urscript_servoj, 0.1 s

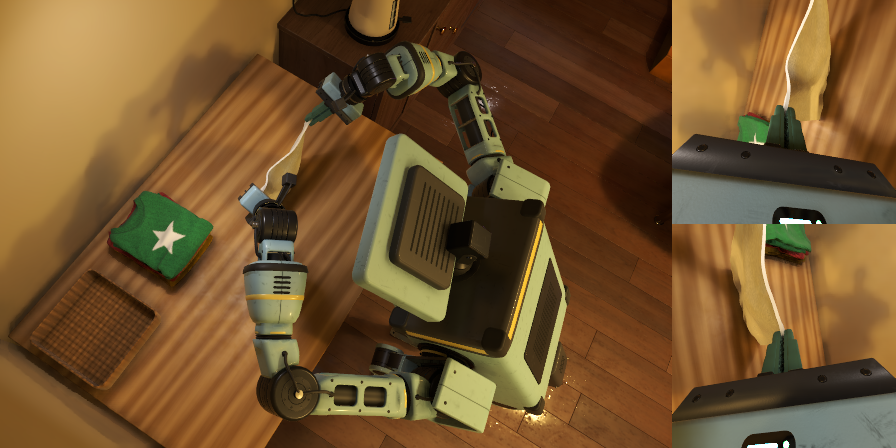R joints 134 56 -67 107 91 -78 -38, 578 -232 277, 55 37 -75, 82 -10 56, 3. L joints 148 28 -88 92 97 -62 -36, 606 14 278, 45 -49 -74, -82 10 -56, 3. Torso joints 285. Base. Camera 348 463 1412, 6 -38 -92, -92 -38 10
servoj([2.3350, 0.9855, -1.1697, 1.8729, 1.5800, -1.3635, -0.6556]) # right
rq_move(248) # right
servoj([2.5757, 0.4840, -1.5410, 1.6067, 1.6857, -1.0779, -0.6290]) # left
rq_move(249) # left
set_torso([0.285])
set_base([0.000, 0.000, 0.0000])

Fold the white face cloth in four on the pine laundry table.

servoj([2.3219, 0.9637, -1.1754, 1.8039, 1.5935, -1.3736, -0.7018]) # right
rq_move(247) # right
servoj([2.5495, 0.4472, -1.5352, 1.5266, 1.7110, -1.0912, -0.6768]) # left
rq_move(255) # left
